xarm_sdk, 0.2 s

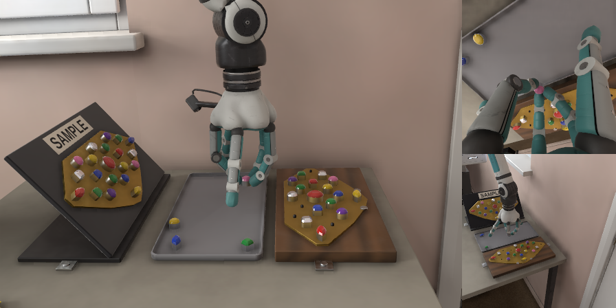R 560 180 806, 0 0 -100, 99 14 0, 13, tips 0 -14 146, 96 -31 142, 9 12 146, -8 12 146, -96 -31 143. Base. Camera 598 -587 1100, -8 95 -31, 100 6 -5
arm.set_servo_cartesian([559.8, 180.1, 805.5, -180.0, -0.1, 98.1])
arm.set_gripper_position(69)
arm.move_thumb(0.0, -13.8, 146.2)
arm.move_index(96.4, -31.5, 142.3)
arm.move_middle(8.8, 11.8, 146.4)
arm.move_ring(-8.4, 12.0, 146.5)
arm.move_little(-95.8, -31.2, 142.5)
base.move(0.0, 0.0, 0.0)

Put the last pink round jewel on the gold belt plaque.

arm.set_servo_cartesian([596.8, 147.2, 805.0, -179.9, -0.1, 99.1])
arm.set_gripper_position(0)
arm.move_thumb(0.0, -7.2, 142.6)
arm.move_index(100.3, -32.7, 139.4)
arm.move_middle(4.9, 6.9, 143.4)
arm.move_ring(-4.8, 6.5, 143.4)
arm.move_little(-96.0, -31.5, 141.6)
